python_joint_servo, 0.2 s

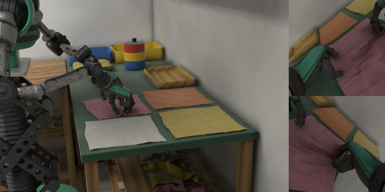R joints -8 34 -10 122 26 -61 17, 411 -201 14, 0 10 -100, 98 20 2, 16, tips 16 34 123, 23 64 124, 7 65 124, -10 41 57, -22 42 52. L joints 38 30 -73 114 5 -78 76, 398 -8 15, 1 -10 -100, -100 4 -2, 45, tips 14 -16 124, 24 -75 125, 6 -76 125, -10 -40 66, -21 -39 59. Torso joints 283. Base. Camera 227 -1599 533, 19 93 -31, 98 -21 -4
right.servo_j([-0.137, 0.601, -0.180, 2.124, 0.446, -1.061, 0.293])
right.gripper.move(0.016)
right.move_thumb(0.016, 0.034, 0.123)
right.move_index(0.023, 0.064, 0.124)
right.move_middle(0.007, 0.065, 0.124)
right.move_ring(-0.010, 0.041, 0.057)
right.move_little(-0.022, 0.042, 0.052)
left.servo_j([0.664, 0.523, -1.281, 1.993, 0.091, -1.366, 1.333])
left.gripper.move(0.045)
left.move_thumb(0.014, -0.016, 0.124)
left.move_index(0.024, -0.075, 0.125)
left.move_middle(0.006, -0.076, 0.125)
left.move_ring(-0.010, -0.040, 0.066)
left.move_little(-0.021, -0.039, 0.059)
torso.move(0.283)
base.move(0.000, 0.000, 0.000)

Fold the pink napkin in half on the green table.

right.servo_j([-0.136, 0.600, -0.183, 2.115, 0.446, -1.057, 0.291])
right.gripper.move(0.024)
right.move_thumb(0.015, 0.027, 0.125)
right.move_index(0.024, 0.067, 0.125)
right.move_middle(0.007, 0.067, 0.126)
right.move_ring(-0.010, 0.040, 0.063)
right.move_little(-0.022, 0.041, 0.057)
left.servo_j([0.662, 0.519, -1.283, 1.981, 0.091, -1.359, 1.332])
left.gripper.move(0.037)
left.move_thumb(0.015, -0.026, 0.123)
left.move_index(0.024, -0.072, 0.124)
left.move_middle(0.006, -0.073, 0.124)
left.move_ring(-0.010, -0.040, 0.065)
left.move_little(-0.021, -0.039, 0.058)
